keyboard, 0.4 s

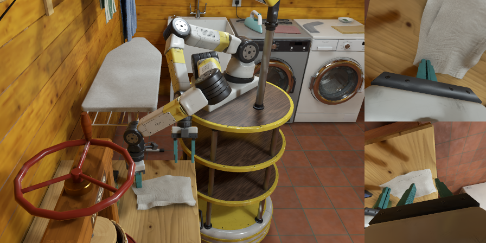R 21 898 1132, 1 87 -50, 100 0 2, 60. L -173 972 1057, 1 100 0, 28 0 -96, 3. Camera 986, 1 53 85, 100 -1 0

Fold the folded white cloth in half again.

L> d2 r19 w2 z21
